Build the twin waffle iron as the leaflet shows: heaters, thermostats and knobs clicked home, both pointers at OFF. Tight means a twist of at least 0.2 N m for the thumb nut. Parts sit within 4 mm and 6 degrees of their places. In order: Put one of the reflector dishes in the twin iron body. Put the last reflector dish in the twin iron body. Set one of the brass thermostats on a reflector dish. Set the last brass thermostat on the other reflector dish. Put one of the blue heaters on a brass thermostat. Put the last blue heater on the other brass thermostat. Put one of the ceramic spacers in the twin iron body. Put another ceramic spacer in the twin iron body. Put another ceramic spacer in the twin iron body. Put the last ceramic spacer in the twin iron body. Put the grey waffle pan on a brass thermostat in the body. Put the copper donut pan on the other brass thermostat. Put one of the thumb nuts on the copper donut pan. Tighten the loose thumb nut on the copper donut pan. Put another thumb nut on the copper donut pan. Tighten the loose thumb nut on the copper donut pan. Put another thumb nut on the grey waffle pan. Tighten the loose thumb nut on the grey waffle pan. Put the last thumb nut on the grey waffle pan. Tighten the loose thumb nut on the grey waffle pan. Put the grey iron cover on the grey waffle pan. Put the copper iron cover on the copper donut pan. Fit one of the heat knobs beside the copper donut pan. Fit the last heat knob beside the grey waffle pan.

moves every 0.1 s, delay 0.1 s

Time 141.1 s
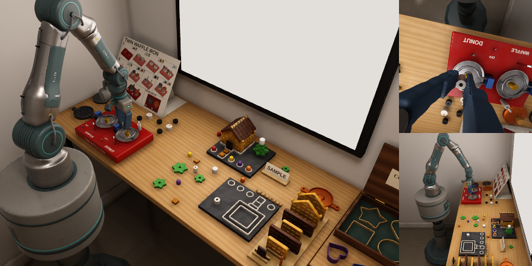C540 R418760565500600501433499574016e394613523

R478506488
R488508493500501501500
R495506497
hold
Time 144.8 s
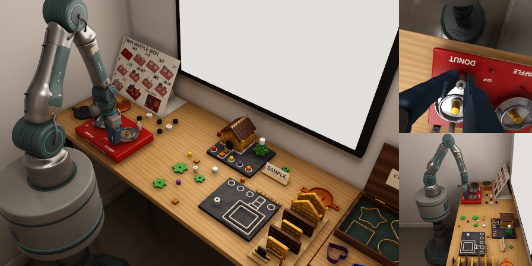C540 R410777561500600501433499574016e398622537

R500502499500500500510
R500499499500500500508
hold
hold
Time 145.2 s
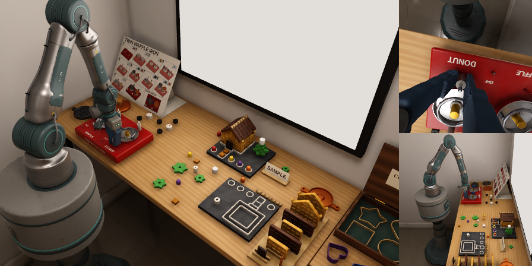C540 R410778561500600501433499574026e398622537

hold
hold
R498498500
R498496501
R498486501
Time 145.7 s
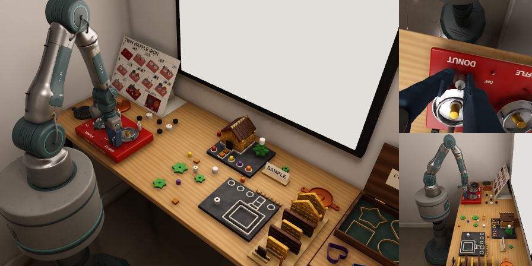C540 R409777561500600501433499574024e398622537

R501475499
R506463496500499500500
R514460492500497500500
R530470487500493500500
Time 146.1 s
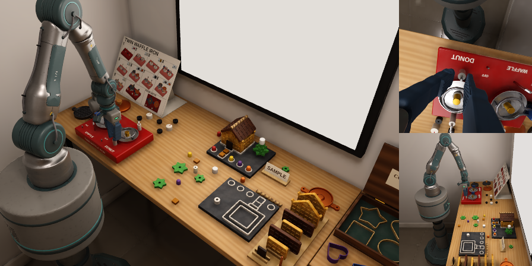C540 R412765561500600501432499573024e394614525

R544486482500490500500
R552496479500487501500
R554499478500486500500
R553499477499484499500
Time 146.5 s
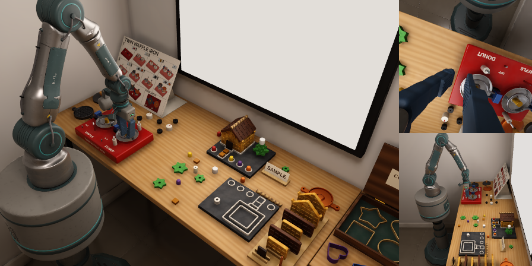C540 R431761553498600502420498561024e402613518

R552500477499484499500
R552500478499483499500
R553500478500482499500
R553500478500482499500
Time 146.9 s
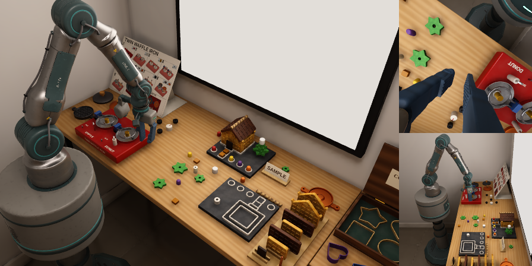C540 R452761544499600501409498540024e413616514

R553500477500482499500
R553500478499482499500
R553500478499482499500
R553502479500483499500
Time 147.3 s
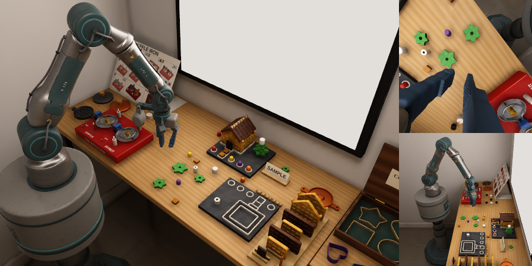C540 R473761536499600501401498517024e424620509

R552504478500484499500
R548511480500485499500
R542519482500487499500
R530527488500489499500
